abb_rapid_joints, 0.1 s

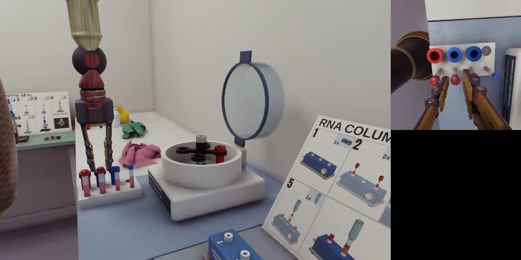R joints 8 18 60 100 3 1 95, 383 -49 939, 0 0 -100, 96 -27 0, 28. Torso joints 484. Base. Camera 150 -755 1204, 61 75 -24, 77 -63 -1
MoveAbsJ [8.2,18.4,60.4,99.6,3.1,1.3,94.5], vmax, fine, tool0;
g_MoveTo 27.7;
Set_torso [484.0];
Set_base [0.0,0.0,0.0];

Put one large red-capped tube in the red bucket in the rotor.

MoveAbsJ [8.4,15.3,66.9,94.8,8.4,2.6,88.9], vmax, fine, tool0;
g_MoveTo 13.7;
Set_base [0.0,-0.1,0.0];
